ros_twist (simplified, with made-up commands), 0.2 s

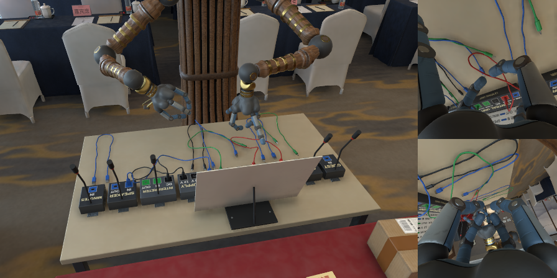R 514 -233 188, -5 75 -66, -39 59 70, 26, tips 0 -23 179, 22 0 178, 0 22 178, -22 0 179. L 600 27 114, 0 0 -100, -31 95 0, 15, tips 0 18 162, 143 0 160, 0 -16 161, -145 0 158. Base. Camera 1771 -371 965, -79 16 -60, 19 98 0

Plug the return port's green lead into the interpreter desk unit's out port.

right_twist: {linear: {x: -0.023, y: 0.019, z: -0.059}, angular: {x: -0.40, y: 0.48, z: -0.35}}
right_gripper: {position: 0.027}
right_thumb: {thumb_x: 0.000, thumb_y: 0.000, thumb_z: 0.000}
right_index: {index_x: 0.000, index_y: 0.000, index_z: 0.000}
right_middle: {middle_x: 0.000, middle_y: 0.000, middle_z: 0.000}
right_ring: {ring_x: 0.000, ring_y: 0.000, ring_z: 0.000}
left_twist: {linear: {x: -0.001, y: -0.079, z: -0.016}, angular: {x: 0.00, y: 0.00, z: -0.64}}
left_gripper: {position: 0.017}
left_thumb: {thumb_x: 0.000, thumb_y: 0.003, thumb_z: 0.005}
left_index: {index_x: 0.005, index_y: 0.000, index_z: -0.005}
left_middle: {middle_x: 0.000, middle_y: -0.007, middle_z: 0.007}
left_ring: {ring_x: -0.004, ring_y: 0.000, ring_z: -0.008}
cmd_vel: {linear: {x: 0.000, y: 0.000}, angular: {z: 0.00}}
